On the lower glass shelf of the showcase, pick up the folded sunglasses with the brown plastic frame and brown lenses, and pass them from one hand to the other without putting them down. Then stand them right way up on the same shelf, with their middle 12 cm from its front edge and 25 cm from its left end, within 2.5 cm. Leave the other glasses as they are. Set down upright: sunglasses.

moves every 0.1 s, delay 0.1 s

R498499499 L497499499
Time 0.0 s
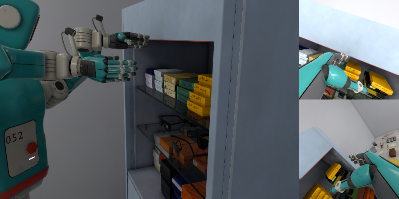C515 R491515391583494555555512417063t510492581i514569582m503570583r492570580l481569568e432514340 L498506441585519450447519417064t510508581i514431582m503430583r492430580l481431568e449526489

R497501499 L497501499
R497505499e505513499 L498505499e501506500
R498511500e507524498 L498511500e501513500
R498517499e507530498 L498516500e500518500
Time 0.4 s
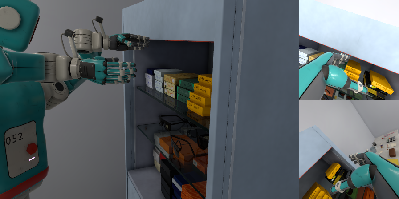C515 R491518391583494555555512417063t510492581i514569582m503570583r492570580l481569568e433518340 L498508441585519450447519417064t510508581i514431582m503430583r492430580l481431568e449528489

R498522499e507532498 L498521499e502523500
R498527499e507534498 L497526499e504527500
R498526500e506532499 L497526499e504527500
R497522500e504529500 L497523500e502524500
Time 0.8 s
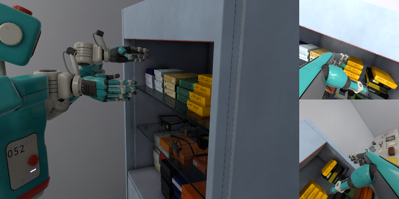C515 R492528391583495555555512417063t510492581i514569582m503570583r492570580l481569568e436532339 L498518441585519450447519417064t510508581i514431582m503430583r492430580l481431568e450538489

R497520499e503527500 L498521500e501522500
R497519499e503526500 L497519499e500520500
R498520499e503526500 L497520499e500520499
R498522499e503527500 L498521499e501522500
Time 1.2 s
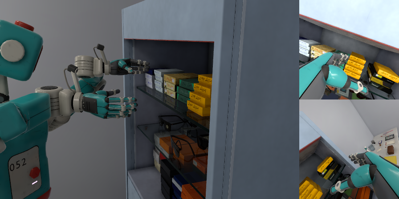C515 R491537391583494555555512417063t510492581i514569582m503570583r492570580l481569568e437543339 L498527441585519450447519417064t510508581i514431582m503430583r492430580l481431568e450547489

R498522499e503527500 L498521499e502523500
R498520500e502525500 L498520500e501521500
R498520500e502525500 L498520500e500521500
R497520499e502526500 L498520500e500521500
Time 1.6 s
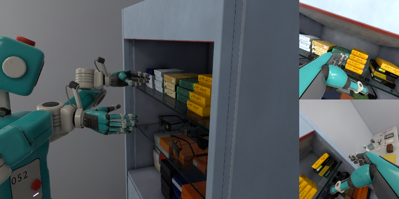C515 R492546391583494555555512417063t510492581i514569582m503570583r492570580l481569568e438553339 L498536441585518450447519417064t510508581i514431582m503430583r492430580l481431568e450557489

R497521499e503527500 L497521499e501522500
R498520499e502525500 L497520499e501521499
R498522500e503527500 L498522499e501523500
R498521500e503527501 L498521499e501522500
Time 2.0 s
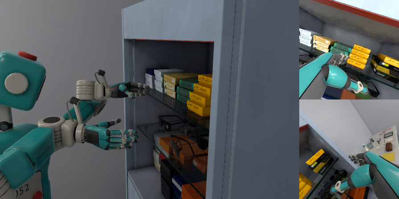C515 R491555391583494555555512417063t510492581i514569582m503570583r492570580l481569568e439564339 L498545441585519450447519417064t510508581i514431582m503430583r492430580l481431568e451566489

R498520499e503527500 L498519499e500521500
R498517499e502525501 L498516500e498518499
R497512499e502520501 L497512500e498513500
R497505499e502512501 Le499507500
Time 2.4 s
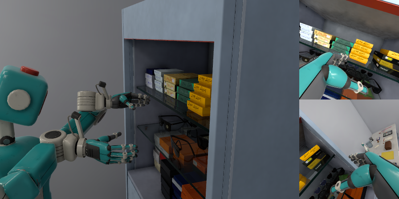C515 R491562391583495555555512417063t510492581i514569582m503570583r492570580l481569568e439574339 L498552441585519450447519417064t510508581i514431582m503430583r492430580l481431568e450573488

L497501499
hold
hold
R498500500
hold
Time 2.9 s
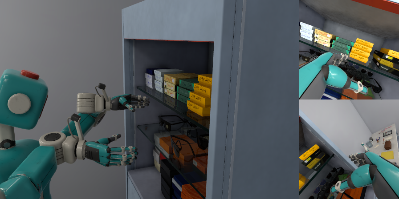C515 R491563391583494555555512417063t510492581i514569582m503570583r492570580l481569568e440575339 L498553441585519450447519417064t510508581i514431582m503430583r492430580l481431568e450573488

hold
Lr500502500
Li501500500m501500500r500515499l501508503
Lr501538487l503529502
Li502500500m501500500r501540471l505541487
Lm501500500r501526467l504533470
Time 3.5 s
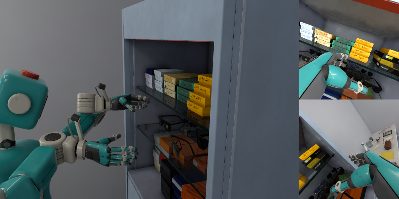C515 R491563391583494555555512417063t510492581i514569582m503570583r492570580l481569568e440575339 L498553441585519450447519417064t510508581i515431582m503430583r492458575l483451572e450573488

Ll502514473
Lr501501490l500501484
Ll500500496
Lr500500498l500500499
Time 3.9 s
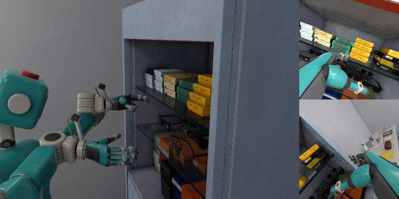C515 R491563391583494555555512417063t510492581i514569582m503570583r492570580l481569568e440575339 L498553441585519450447519417064t510508581i516431582m504430583r493474545l486474542e450574488

Rr500498500 Ll500500498
Ri501500500m501500500r500485499l501492503
Rr501462487l503472502
Ri502500500m501500500r501460471l505459487
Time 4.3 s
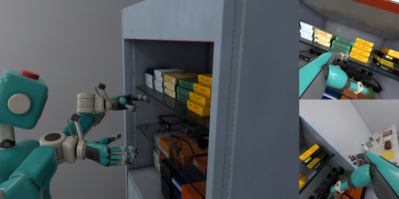C515 R491563391583494555555512417063t510492581i515569582m503570583r492552579l483558571e440575339 L498553441585519450447519417064t510508581i516431582m504430583r493474544l486474540e450574488

Rm501500500r501474466l504467470
Rr501492476l502485471
Rr500500490l500498485
Rr500501498l500501496
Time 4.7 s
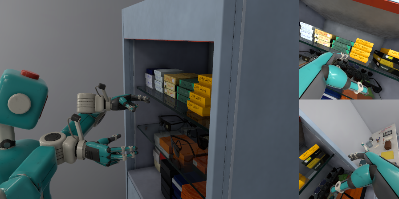C515 R491563391583494555555512417063t510492581i516569582m504570583r493526545l486525542e440575339 L498553441585519450447519417064t510508581i516431582m504430583r493474544l486474540e450574488

R498500499t500510501i500492501m500492500r500500499l500500498 L498500501501500500500t500490501i500508501m500508500
R500501499499499501500t500514501i500486501m500488500 L500500504503501502500t500486501i500514501m500512500
R502503500498498503500t500513500i500487500m500488500 L502501508506503505500t500487500i500513500m500512500
R503505500497497504500t500510500i500490500m500488500 L504504512509504507500t500490500i500510500m500512500
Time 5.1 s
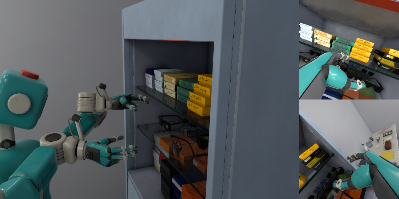C515 R492563391583497556556512418044t510505582i516557583m504559583r493526544l486525540e440575339 L498553443583524450445521419044t510495582i516443583m504441583r493474544l486474540e451577489

R504506501496496505500t500512500i500490500m500488500 L505506515512504508500t500488500i500510500m500512500
R506508501495495507500t500507500i500489500m500488500 L507510517514504508500t500493500i500505500m500511500
R508510501495495508500t500506500i500494500m500495500 L509514518516505508500t500494500i500506500m500505500
R511512501495494508500t500505500i500495500m500495500 L510517518517505507500t500493499i499505499m500502499
